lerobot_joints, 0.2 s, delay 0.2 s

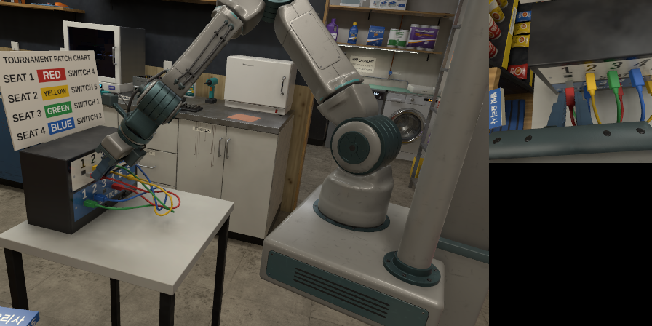R joints 13 39 53 121 -109 36 -74, 565 243 142, 60 16 -78, 25 -97 -1, 13. Torso joints 545. Base. Camera -46 743 453, 43 -84 -33, -87 -48 10
{"j1.pos": 13.0, "j2.pos": 39.5, "j3.pos": 52.7, "j4.pos": 120.8, "j5.pos": -108.6, "j6.pos": 35.7, "j7.pos": -74.3, "grip.pos": 12, "t1.pos": 544.6, "forward.pos": 0.0, "left.pos": 0.0, "turn_left.pos": 0.0}

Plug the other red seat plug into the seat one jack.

{"j1.pos": 12.6, "j2.pos": 38.7, "j3.pos": 52.4, "j4.pos": 117.5, "j5.pos": -94.2, "j6.pos": 33.7, "j7.pos": -87.4, "grip.pos": 0, "t1.pos": 544.6, "forward.pos": 0.1, "left.pos": 0.0, "turn_left.pos": 0.0}
